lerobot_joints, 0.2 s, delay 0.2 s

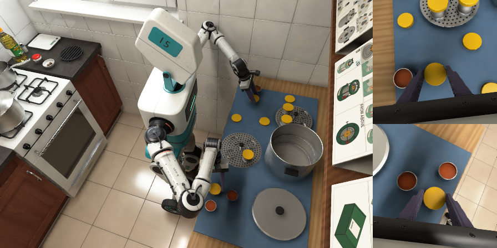R joints 86 51 -104 139 -112 105 -17, 312 -281 60, 13 -42 -90, -96 -28 -1, 58. L joints 96 84 -112 128 -119 59 -132, 433 347 61, 44 -3 -90, -7 -100 0, 58. Torso joints 390. Base. Camera 394 -747 1273, -22 54 -81, 96 26 -8
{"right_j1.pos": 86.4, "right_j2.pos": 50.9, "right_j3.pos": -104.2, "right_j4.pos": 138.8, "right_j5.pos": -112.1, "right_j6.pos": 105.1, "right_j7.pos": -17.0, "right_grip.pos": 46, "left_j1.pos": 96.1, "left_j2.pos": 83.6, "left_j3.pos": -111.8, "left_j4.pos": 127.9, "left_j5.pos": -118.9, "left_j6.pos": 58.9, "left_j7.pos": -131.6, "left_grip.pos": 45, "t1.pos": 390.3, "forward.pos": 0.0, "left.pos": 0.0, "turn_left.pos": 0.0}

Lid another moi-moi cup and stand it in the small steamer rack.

{"right_j1.pos": 85.5, "right_j2.pos": 51.2, "right_j3.pos": -104.9, "right_j4.pos": 138.0, "right_j5.pos": -113.0, "right_j6.pos": 103.8, "right_j7.pos": -17.8, "right_grip.pos": 38, "left_j1.pos": 95.2, "left_j2.pos": 82.9, "left_j3.pos": -112.3, "left_j4.pos": 126.8, "left_j5.pos": -118.7, "left_j6.pos": 58.3, "left_j7.pos": -131.7, "left_grip.pos": 38, "t1.pos": 388.1, "forward.pos": 0.0, "left.pos": 0.0, "turn_left.pos": 0.0}
